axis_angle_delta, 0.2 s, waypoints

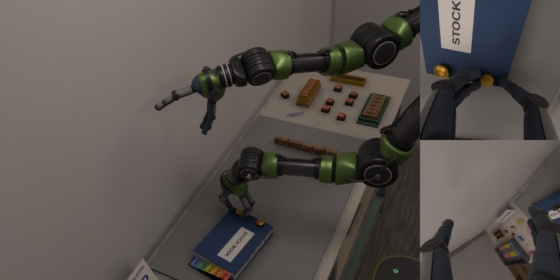R 717 422 481, 56 40 -73, -54 -49 -69, 126, tips 0 -75 145, 12 74 147, -12 74 146. L 631 332 66, -4 0 -100, 100 -7 -4, 31, tips 0 25 146, 12 -24 146, -12 -23 146. Base. Camera 97 1275 1243, 42 -65 -63, -88 -47 -10

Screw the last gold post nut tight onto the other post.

right position: 0.0 0.0 0.0; thumb: 0.0 0.0 0.0; index: 0.0 0.0 0.0; middle: 0.0 0.0 0.0
left position: -0.1 0.0 -0.1; rotation: 0.99 0.09 -0.10 0.2; gripper: 3.1; thumb: 0.0 0.0 0.0; index: 0.0 -0.1 0.0; middle: 0.0 0.0 0.0
base: 0.0 0.0 0.0
